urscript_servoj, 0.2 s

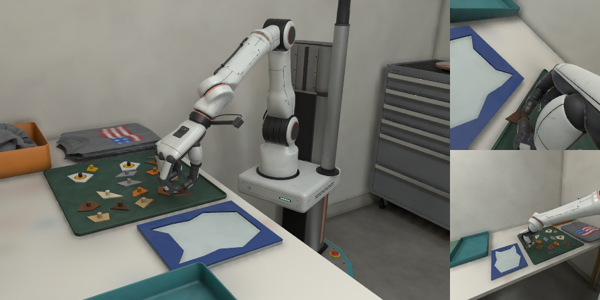R joints -5 3 110 -32 34 24, 656 29 54, 4 -2 -100, 98 -20 4, 0, tips 24 51 154, 26 80 156, 9 64 91, -14 60 81, -31 58 74. Torso joints 300. Base. Camera 1448 772 575, -75 -56 -35, -60 80 1
servoj([-0.0885, 0.0609, 1.9285, -0.5524, 0.6020, 0.4129])
rq_move(255)
set_thumb([0.024, 0.051, 0.154])
set_index([0.026, 0.080, 0.156])
set_middle([0.009, 0.064, 0.091])
set_ring([-0.014, 0.060, 0.081])
set_little([-0.031, 0.058, 0.074])
set_torso([0.300])
set_base([0.000, 0.000, 0.0000])

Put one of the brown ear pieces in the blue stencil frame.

servoj([-0.0352, 0.0997, 1.8863, -0.2258, 0.5313, -0.0073])
set_thumb([0.024, 0.054, 0.153])
set_index([0.026, 0.077, 0.155])
set_middle([0.009, 0.063, 0.092])
set_little([-0.030, 0.058, 0.074])
set_base([0.000, 0.000, -0.0001])
